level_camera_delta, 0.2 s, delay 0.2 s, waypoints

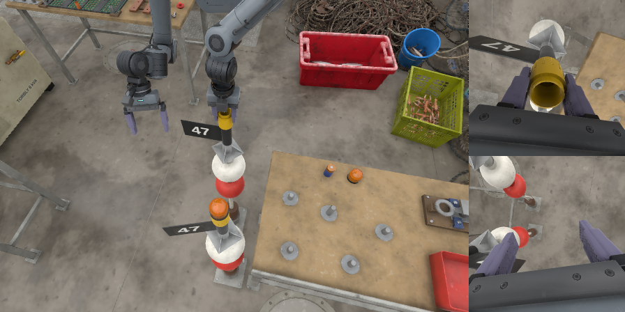R -286 698 521, 5 90 -43, -100 0 -10, 94. L -41 697 568, 0 100 1, 99 0 -14, 49. Base. Camera 1808, -1 86 51, 100 1 0

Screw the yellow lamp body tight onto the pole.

R500500500501499500500 L501498500500503500523 B500500500
